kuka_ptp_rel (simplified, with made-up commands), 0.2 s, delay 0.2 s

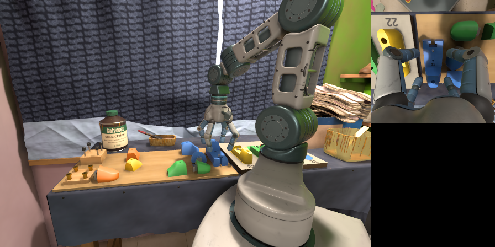R joints 91 -67 -10 135 0 55 -19, 283 -264 77, 0 0 -100, 100 -7 0, 91, tips 0 -55 157, 55 0 157, 0 55 157, -55 0 157. Torso joints 446. Base. Camera 55 339 324, 51 -82 -25, -85 -53 1

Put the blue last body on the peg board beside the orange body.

PTP_REL {A1 -0.23, A2 0.46, A3 2.05, A4 1.15, A5 -0.04, A6 -3.08, A7 -0.66}
